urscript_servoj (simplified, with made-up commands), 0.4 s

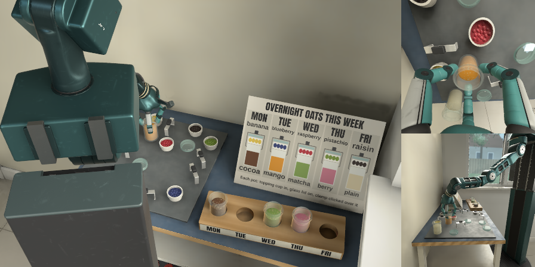R joints 1 46 39 -36 -66 -114, 647 -70 877, 0 0 -100, -53 85 0, 46, tips 0 -31 152, 28 16 152, -27 16 152. Torso joints 740. Base. Camera -588 -162 2012, 71 -5 -70, -9 -100 -2
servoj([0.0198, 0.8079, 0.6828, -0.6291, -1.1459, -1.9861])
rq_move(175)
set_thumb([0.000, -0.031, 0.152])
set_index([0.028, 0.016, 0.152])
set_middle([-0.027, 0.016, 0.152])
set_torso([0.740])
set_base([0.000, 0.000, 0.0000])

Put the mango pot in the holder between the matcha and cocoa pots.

servoj([0.0461, 0.6984, 1.0346, -0.5752, -1.3325, -2.1491])
rq_move(201)
set_thumb([0.000, -0.019, 0.147])
set_index([0.011, 0.007, 0.145])
set_middle([-0.011, 0.006, 0.145])
